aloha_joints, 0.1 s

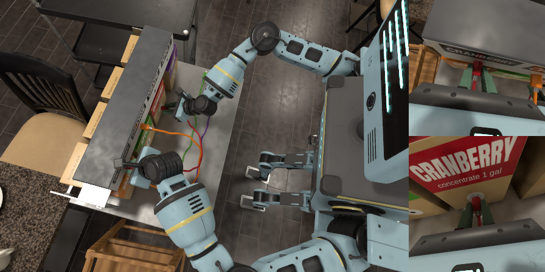R joints 118 16 -123 83 -147 53 105, 688 -95 855, 79 -1 -61, -1 -100 0, 19. L joints 126 34 -99 83 -111 65 55, 697 205 1015, 60 0 -80, -1 -100 -1, 20. Torso joints 412. Base. Camera 498 291 1717, 0 -34 -94, -97 -24 9
[2.197, 0.595, -1.730, 1.451, -1.937, 1.126, 0.962, 0.18, 2.061, 0.274, -2.148, 1.451, -2.572, 0.929, 1.825, 0.18, 0.412, 0.000, 0.000, 0.000]

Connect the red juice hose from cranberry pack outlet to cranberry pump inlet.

[2.186, 0.580, -1.730, 1.411, -1.950, 1.101, 0.952, 0.00, 2.033, 0.259, -2.145, 1.392, -2.639, 0.901, 1.848, 0.00, 0.412, 0.000, 0.000, 0.000]
